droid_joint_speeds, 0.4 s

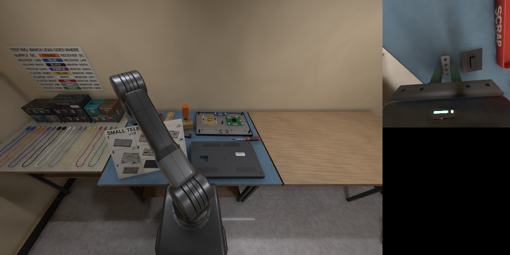R joints -39 63 73 0 44 -36, 553 311 15, 0 0 -100, 97 -26 0, 19. Torso joints 513. Base. Head 0 45. Camera -87 2 757, 71 0 -71, 0 -100 0

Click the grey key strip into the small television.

[0.00, -0.12, 0.02, 0.00, 0.10, 0.00, 1.00, 0.000, 0.000, 0.000, 0.000, 0.00, 0.00]
